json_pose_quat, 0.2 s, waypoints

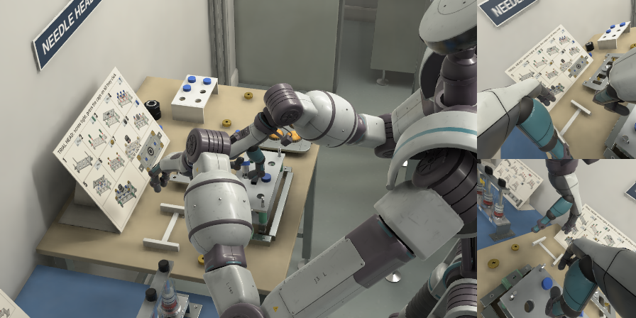R 548 -76 141, 1 0 -100, 92 40 1, 26, tips 24 26 133, 25 90 135, 8 54 93. L 656 53 164, 0 0 -100, -96 27 0, 119, tips 22 14 152, 30 -130 153, 6 -130 155. Base. Camera 41 1201 1349, 28 -72 -64, -94 -35 -3
{"right": {"position": [0.548, -0.076, 0.141], "rotation": [0.007, 0.547, 0.837, 0.002], "gripper": 0.026, "thumb": [0.024, 0.026, 0.133], "index": [0.025, 0.090, 0.135], "middle": [0.008, 0.054, 0.093]}, "left": {"position": [0.656, 0.053, 0.164], "rotation": [0.003, -0.602, 0.798, 0.001], "gripper": 0.119, "thumb": [0.022, 0.014, 0.152], "index": [0.030, -0.130, 0.153], "middle": [0.006, -0.130, 0.155]}, "base": [0.000, 0.000, 0.000]}

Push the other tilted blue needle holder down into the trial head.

{"right": {"position": [0.554, -0.102, 0.154], "rotation": [0.007, 0.543, 0.840, 0.002], "gripper": 0.028, "thumb": [0.024, 0.025, 0.133], "index": [0.025, 0.092, 0.135], "middle": [0.008, 0.054, 0.092]}, "left": {"position": [0.656, 0.052, 0.164], "index": [0.030, -0.130, 0.154], "middle": [0.006, -0.131, 0.155]}}
